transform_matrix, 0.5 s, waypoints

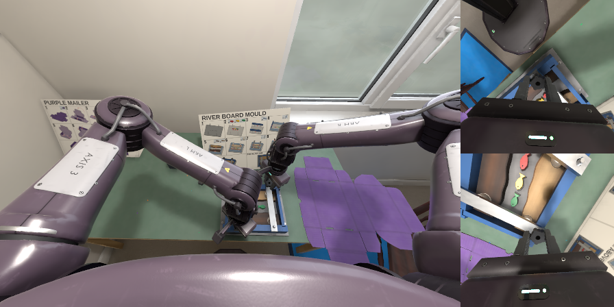R 434 -170 88, 0 0 -100, 85 53 0, 31. L 268 -27 88, 0 0 -100, 74 67 0, 31. Base. Head 0 52. Camera 131 -2 694, 61 0 -79, 0 -100 0
right matrix: -0.529 0.849 0.001 0.434 0.849 0.529 0.001 -0.170 0.000 0.002 -1.000 0.088; gripper: 0.031
left matrix: -0.669 0.743 0.002 0.268 0.743 0.669 0.001 -0.027 -0.001 0.002 -1.000 0.088; gripper: 0.031
base: 0.000 0.000 0.000
head: 0.001 0.909

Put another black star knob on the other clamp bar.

right matrix: -0.507 0.862 0.001 0.434 0.862 0.506 0.003 -0.171 0.002 0.002 -1.000 0.084; gripper: 0.018
left matrix: -0.642 0.767 0.000 0.269 0.767 0.642 0.001 -0.028 0.001 0.000 -1.000 0.085; gripper: 0.018
